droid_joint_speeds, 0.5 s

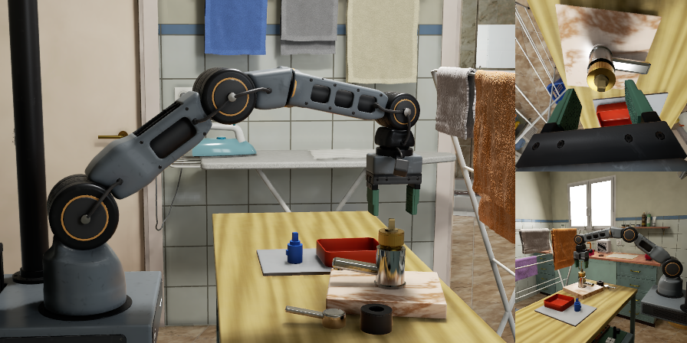R joints -14 46 56 0 78 100, 629 139 187, 0 0 -100, -100 -7 0, 65. Torso joints 505. Base. Camera 272 -1264 493, 7 98 -16, 100 -7 0

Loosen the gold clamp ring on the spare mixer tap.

[0.00, 0.03, 0.08, 0.00, -0.11, 0.01, 0.36, 0.000, 0.000, 0.000, 0.000]
